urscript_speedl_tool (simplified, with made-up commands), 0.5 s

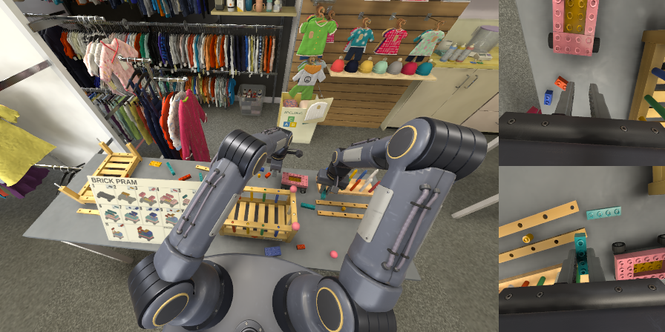R 336 674 396, 0 100 -1, -95 0 31, 15. L 122 670 499, 0 100 -1, -21 -1 -98, 22. Base. Camera 769, 0 78 63, 100 0 0

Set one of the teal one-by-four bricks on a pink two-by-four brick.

right: speedl(in_tool([-0.115, 0.129, 0.014, 0.00, -0.01, -0.16]), a=5)
right: rq_move(239)
left: speedl(in_tool([-0.152, -0.008, 0.051, 0.00, 0.00, 0.00]), a=5)
left: rq_move(205)
set_base([0.000, 0.000, 0.000])
